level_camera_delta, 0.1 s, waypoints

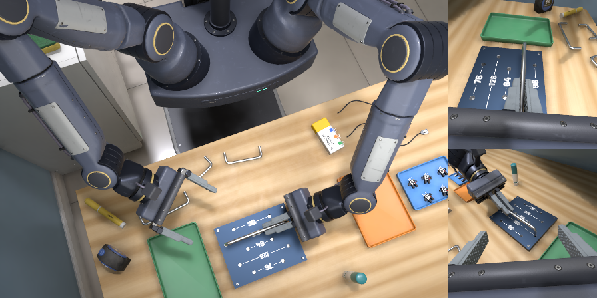R -51 794 80, 78 51 -35, -41 0 -91, 110. L 112 895 58, -78 56 -29, -35 -1 94, 7. Camera 1662, 0 96 27, 100 0 0

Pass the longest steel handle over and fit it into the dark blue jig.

R501500500 L500507500500500500494
